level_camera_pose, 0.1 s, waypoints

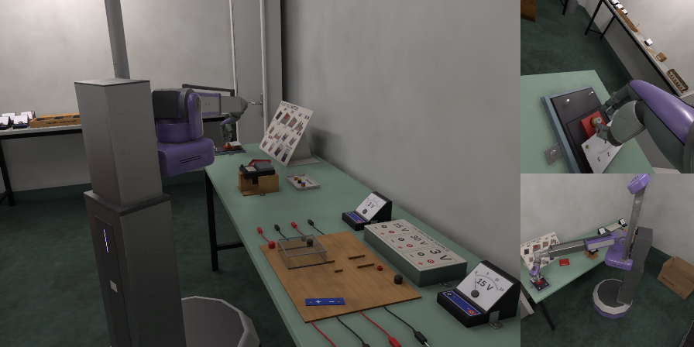R -209 530 2307, 0 100 0, -72 0 70, 25, tips 15 27 122, 23 68 123, 6 67 123, -9 31 79, -18 32 70. Base. Camera 606, -1 31 95, 100 4 0
R448632827500600500428500570025t500500500i500500500m500500500r500500500l500500500 B500500500

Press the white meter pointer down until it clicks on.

R448634827499600501428499570025t500501500r501499499l500500501 B499500500
